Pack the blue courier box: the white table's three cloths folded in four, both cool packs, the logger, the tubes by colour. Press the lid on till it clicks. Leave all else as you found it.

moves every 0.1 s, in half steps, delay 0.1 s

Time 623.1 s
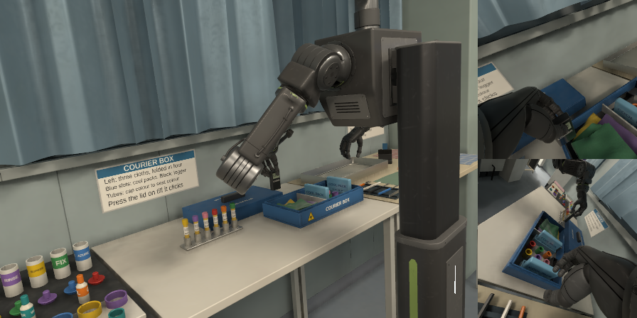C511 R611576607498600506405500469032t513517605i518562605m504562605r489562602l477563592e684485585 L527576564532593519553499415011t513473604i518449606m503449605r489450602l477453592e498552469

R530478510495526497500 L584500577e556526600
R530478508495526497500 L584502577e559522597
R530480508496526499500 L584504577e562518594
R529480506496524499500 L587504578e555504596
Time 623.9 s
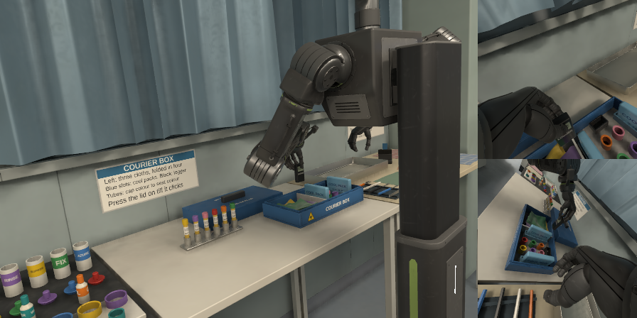C511 R621571610500600501400500496032t513517605i518562605m504562605r489562602l477563592e687476580 L554578590532593519553500415011t513473604i518449606m503449605r489450602l477453592e515554499

R519488500498516501500 L575526567502498499500e563486571
R514490498500512500500 L566534559e548476567
R510492497 L549536546e526472557
R505494496500504500500 L533534534e512470546
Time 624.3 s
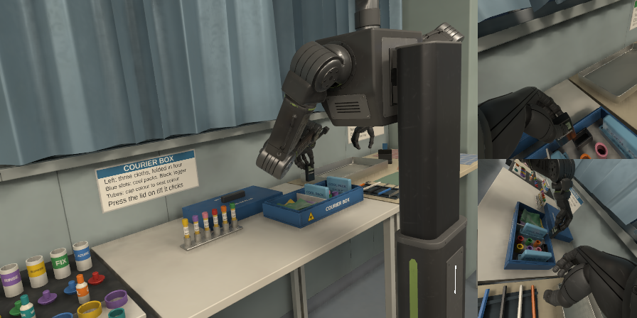C511 R624569610500600500400500505032t513517605i518562605m504562605r489562602l477563592e687473578 L566583601531593520554500416011t513473604i518449606m503449605r489450602l477453592e523551509

L518524518e505480530
hold
hold
hold
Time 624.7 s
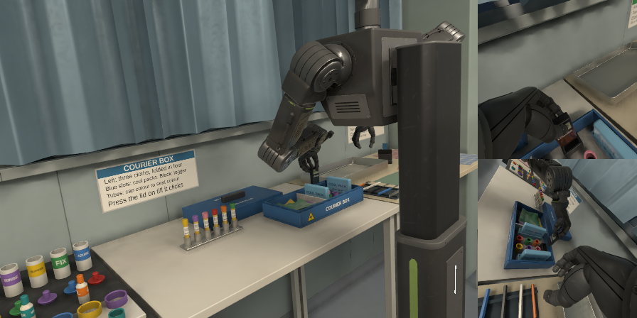C511 R624569610500600500400500506032t513517605i518562605m504562605r489562602l477563592e688473577 L569587604532593520554500416011t513473604i518449606m503449605r489450602l477453592e523549513

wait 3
R499498496
L497498497
R499496496
hold
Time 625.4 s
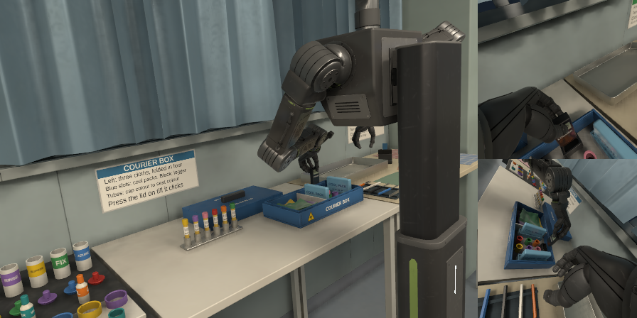C511 R624569610500600500400500506032t513517605i518562605m504562605r489562602l477563592e688473577 L569587604532593520554500416011t513473604i518449606m503449605r489450602l477453592e523549513

hold
R499498496
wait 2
L501500496
L501504496e496494507
L501508496e494492508
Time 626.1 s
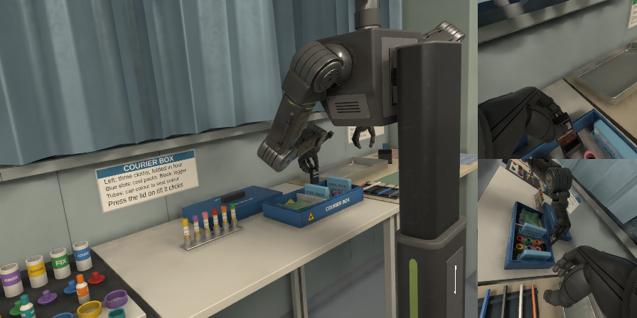C511 R624569610500600500400500506032t513517605i518562605m504562605r489562602l477563592e688473577 L569587604532593520554500416011t513473604i518449606m503449605r489450602l477453592e523549513

L499510498e495490510
L499512498e496492507
L499512498501500502500e498494507
L499514498e498494507
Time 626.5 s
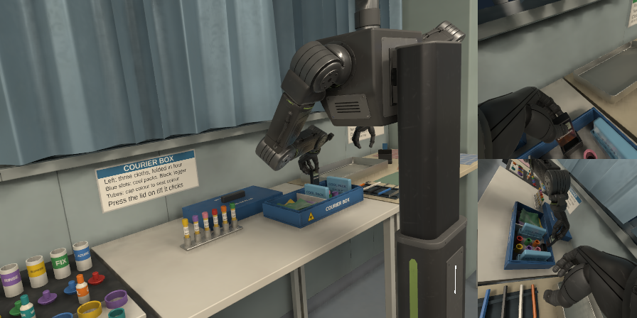C511 R624569610500600500400500506032t513517605i518562605m504562605r489562602l477563592e688473577 L568589604531593520554500416011t513473604i518449606m503449605r490450602l477453592e522548514

L499514498e500494506
L499514496e500496506
L499514496500498500500e499496504
L501514496e500496506
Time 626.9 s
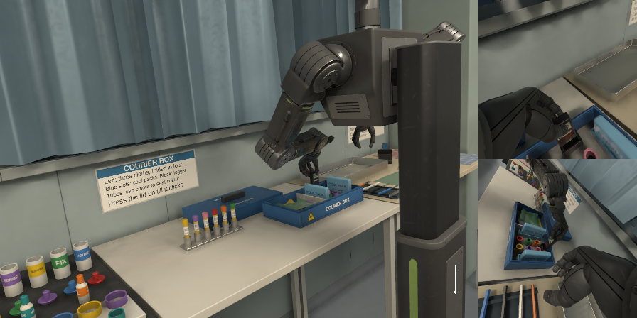C511 R624569610500600500400500506032t513517605i518562605m504562605r489562602l477563592e688473577 L568591604531593521554501416011t513473604i518449606m503449605r489450602l477453592e521547514

L501514498t499483493m501504498r500501500e500494506
L499512498e502494506
L499512498e503496503
L499510498e503500503
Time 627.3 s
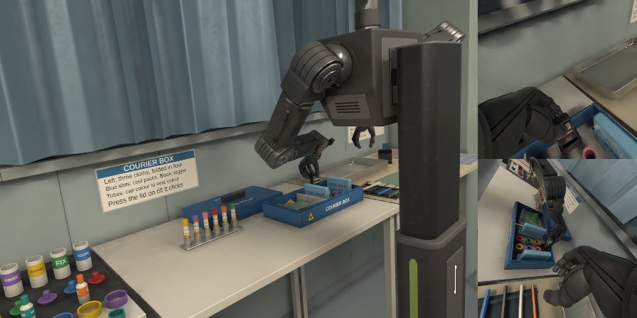C511 R624568610500600500400500506032t513517605i518562605m504562605r489562602l477563592e688473577 L568594604531593521555501416011t512473604i518449606m504449605r489449602l477453592e521546515

Lt500483494r501503499e502500501
hold
L499500496
hold
hold
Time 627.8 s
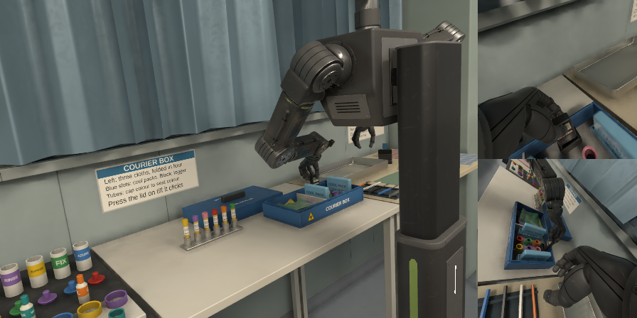C511 R624568610500600500400500506032t513517605i518562605m504562605r489562602l477563592e688473577 L568595604531593521555501416011t512473604i518449606m504449605r490449602l477453592e521547515

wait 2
L499498498502498501500t501483495
L501498498502494501500
L501498498502492501500
L501500496502490501500
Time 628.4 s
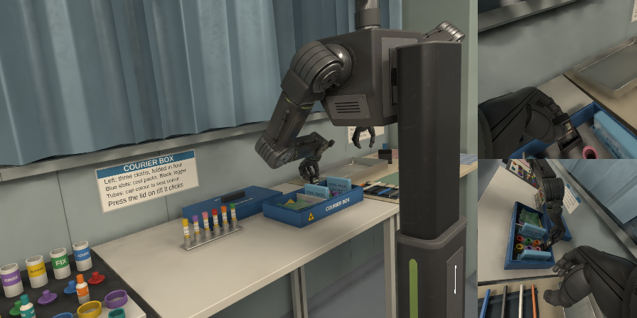C511 R624569610500600500400500506032t513517605i518562605m504562605r489562602l477563592e688473577 L568595604530593522556501417011t512473605i518450606m504449605r490450602l477453592e522547515

Lt502482494r500503499
L501502496502494499500
hold
L499504498
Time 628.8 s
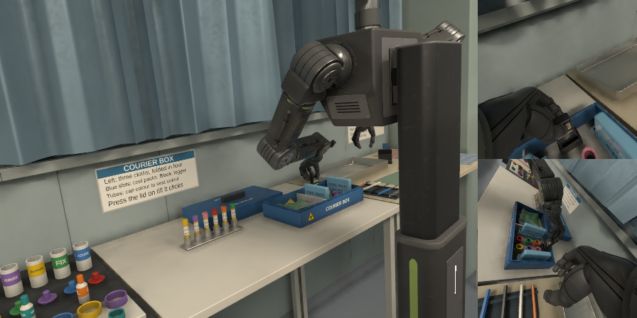C511 R624568610500600500400500506032t513517605i518562605m504562605r489562602l477563592e688473577 L569595604529593524559502419011t512473605i518449606m504449605r490450602l477453592e523548514

L499504498
L499506498
L501508498
L501510496
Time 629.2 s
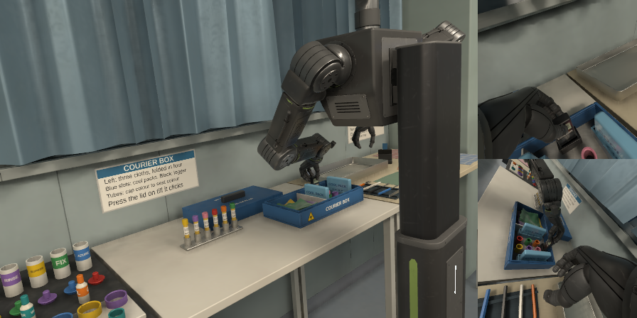C511 R624569610500600500400500506032t513517605i518562605m504562605r489562602l477563592e688473577 L568596604529593524560502420011t512473605i518449606m504449605r490450602l477453592e524548514

L499512496
L499514496
L499514498
L499514498
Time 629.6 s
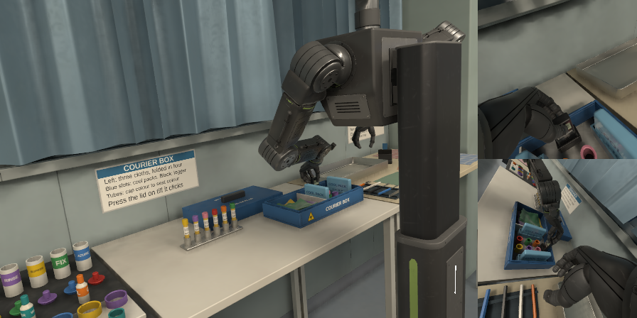C511 R624568610500600500400500506032t513517605i518562605m504562605r489562602l477563592e688473577 L568598604529593524560502420011t512473605i518449606m504449605r490450602l477453592e524549514

L499514498
L499514496
L499510496
L501506498
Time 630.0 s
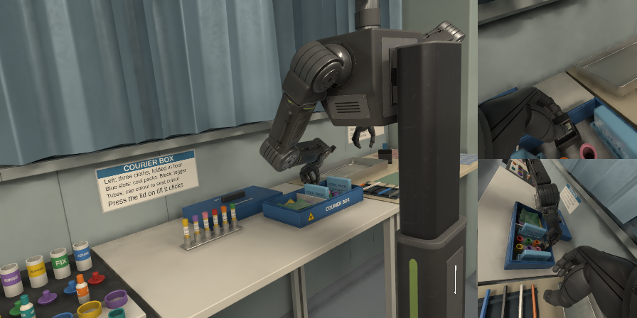C511 R624569610500600500400500506032t513517605i518562605m504562605r489562602l477563592e688473577 L568601604529593524560502420011t512473605i518449606m504449605r490450602l477453592e525549513

hold
hold
hold
L499498496
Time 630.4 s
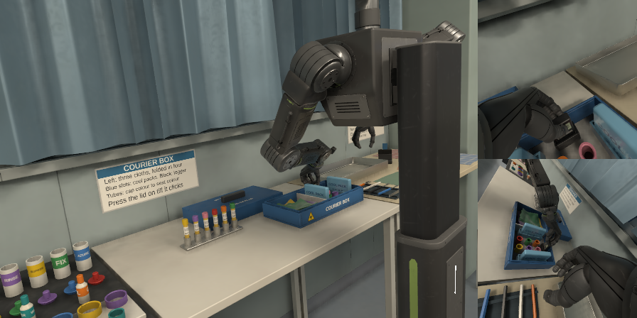C511 R624568610500600500400500506032t513517605i518562605m504562605r489562602l477563592e688473577 L569602604529593524560502420011t512473605i518449606m504449605r490450602l477453592e526549513

hold
Lt501491497i500506498m500502499r500501499
Lt499500500i500501500m500501500r500501500
Lt500501500i500499500m500499500r500499500l500499500
Lt500501500i500498500m500498500r500498500l500498500
Lt500501500i500498500m500497500r500497500l500497500
